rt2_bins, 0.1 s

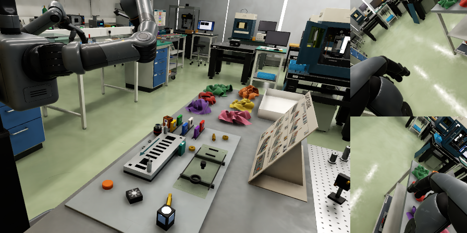R 604 -106 363, 0 0 -100, 100 0 0, 96, tips 17 -13 122, 29 106 124, 6 107 125, -18 107 121. L 515 316 307, 0 0 -100, -100 0 0, 96, tips 17 13 122, 29 -106 123, 6 -107 125, -18 -107 121. Base. Camera -345 -999 545, 76 52 -40, 59 -80 7

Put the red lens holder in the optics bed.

0 128 128 128 128 128 128 0 128 128 128 128 128 128 128 128 128 128 128 128 128 128 128 128 128 128 0 128 128 128 128 128 128 128 128 128 128 128 128 142 128 125
